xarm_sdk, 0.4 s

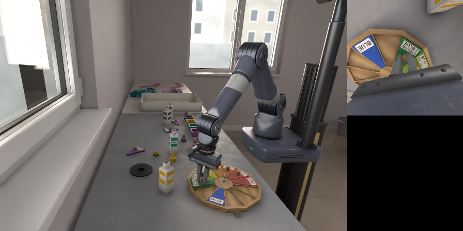R 482 317 36, 5 0 -100, 76 -65 4, 14. Base. Camera 678 1009 531, -11 -94 -32, -99 10 3
arm.set_servo_cartesian([481.5, 317.1, 36.3, 178.0, -2.0, 49.6])
arm.set_gripper_position(111)
base.move(0.0, 0.0, 0.0)

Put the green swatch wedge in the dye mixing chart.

arm.set_servo_cartesian([481.9, 316.9, 31.3, 180.2, -0.3, 49.6])
arm.set_gripper_position(0)
base.move(-0.1, 0.0, 0.0)
